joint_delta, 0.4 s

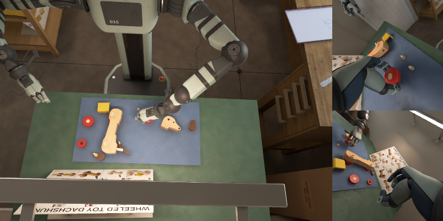R joints 150 106 41 128 51 -6 -99, 419 -286 188, 26 22 -94, 72 60 34, 16, tips 14 19 91, 14 59 91, 5 37 62, -8 34 55. L joints 96 43 62 106 31 -11 -110, 443 99 44, 1 1 -100, -13 99 0, 45, tips 13 -10 104, 20 -67 105, 5 -68 105, -8 -34 55. Torso joints 791. Base. Camera 755 123 1065, -32 6 -95, -1 100 6

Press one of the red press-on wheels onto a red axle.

R500501501501501500500501i500500500m500500499r500500500 L519347539364525449573483t501479497i499512499m500511498r500500496 B500500500
